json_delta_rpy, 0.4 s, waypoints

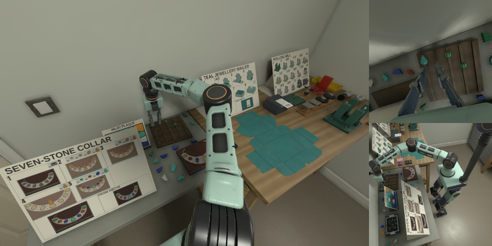R 674 -86 929, 10 -1 -100, -9 -100 0, 28. Base. Head -29 43. Camera -7 96 1556, 64 -35 -68, -48 -88 0

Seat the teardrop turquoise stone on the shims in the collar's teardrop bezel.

{"arm": {"position": {"x": 26.5, "y": 15.1, "z": -12.0}, "rotation": {"roll": -0.2, "pitch": -0.7, "yaw": 0.0}}, "base": {"forward": -0.5, "left": -0.1, "turn_left": 0.0}}
